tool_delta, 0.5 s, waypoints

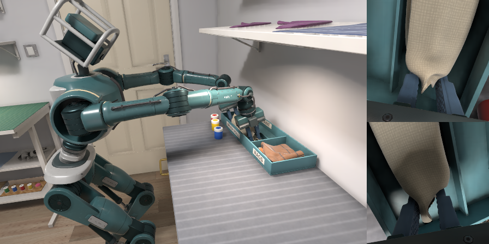R 271 471 898, 27 96 5, 95 -28 13, 22. L 229 472 1115, 27 96 4, -95 28 -15, 22. Base. Camera 498, -3 39 92, 100 7 0

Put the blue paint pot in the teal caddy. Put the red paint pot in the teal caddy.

R498500499500500500518 L498500498500500500518 B500500500
